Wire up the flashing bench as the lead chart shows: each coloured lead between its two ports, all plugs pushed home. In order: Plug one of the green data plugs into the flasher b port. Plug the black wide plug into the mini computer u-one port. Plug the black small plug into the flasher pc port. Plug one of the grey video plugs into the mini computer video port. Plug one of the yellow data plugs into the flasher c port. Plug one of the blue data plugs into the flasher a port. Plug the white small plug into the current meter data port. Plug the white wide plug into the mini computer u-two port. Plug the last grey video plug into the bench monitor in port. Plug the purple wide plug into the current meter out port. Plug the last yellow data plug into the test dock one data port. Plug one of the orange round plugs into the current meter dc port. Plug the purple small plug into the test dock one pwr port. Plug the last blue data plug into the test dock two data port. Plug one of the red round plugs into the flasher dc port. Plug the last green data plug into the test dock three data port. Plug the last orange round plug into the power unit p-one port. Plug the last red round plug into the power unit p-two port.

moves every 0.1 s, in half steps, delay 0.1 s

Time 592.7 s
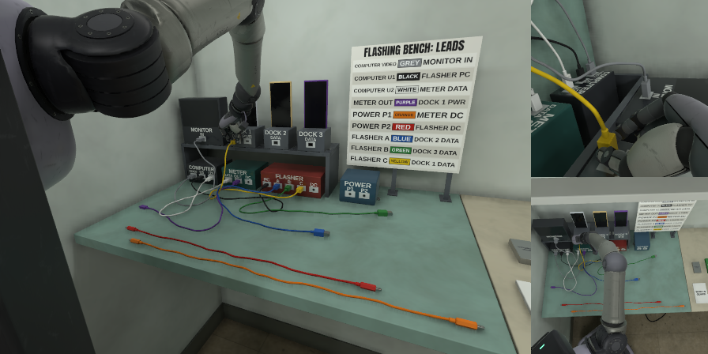C519 R477550487520585549407502536000t515532603i513552606m505537552r491537547e494468400

R515502515
R516502517502502499500
R516502518t499532480i509457469
hold
R515504515t504534478i509458472
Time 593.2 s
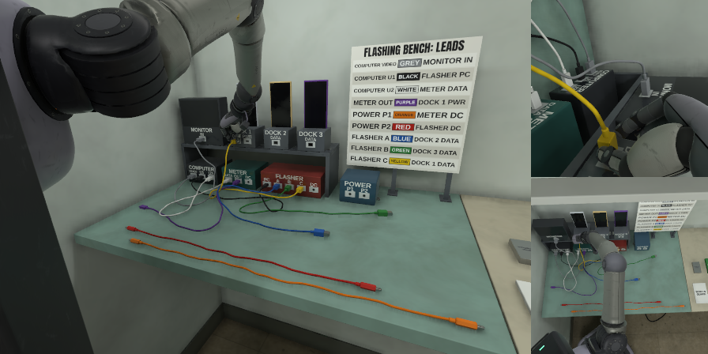C519 R478550488520585549407501535000t515533603i514553606m505537552r491537547e493469401

hold
hold
hold
R507502505t501529483i508461477
R502500499t500525486i507463480
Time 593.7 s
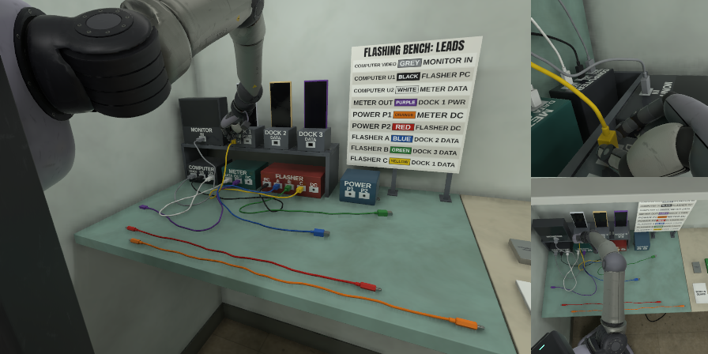C519 R478550488520585549406501535000t516534602i513554606m505537552r491537547e493469401

R499500494t499523488i506465482
R495498491t500522489i506467484
R495498491t500521489i506468484
Rt501521489i506469485
R499498494t501521490i506470486
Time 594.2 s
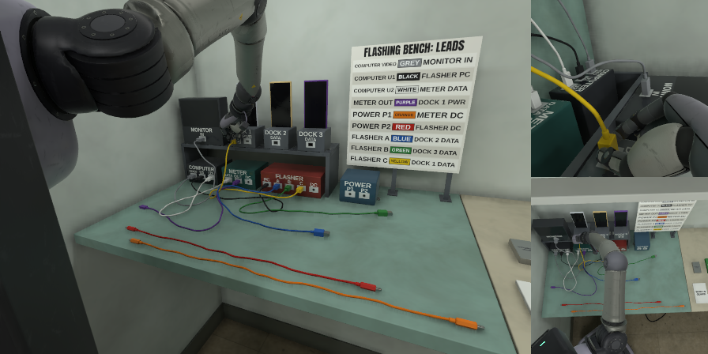C519 R477550488520585549407501536001t514532603i513553606m505537552r491537547e494468400

hold
Ri505471487
hold
Rt501511496i503485495
Rt500501500i499500500
Rt500499500i499502500
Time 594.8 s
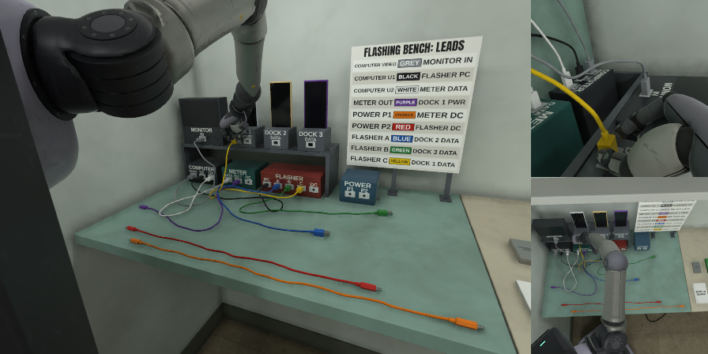C519 R477550488520585549407501536002t514531603i514553606m505537552r491537547e494468400

Rt500498500i499503500
Rt500496499i500503499
Rt500494500i500503499m500500502r500499502
Rt499494501i500502499m500499503r500499504
Rt499495501i500500499m500500505
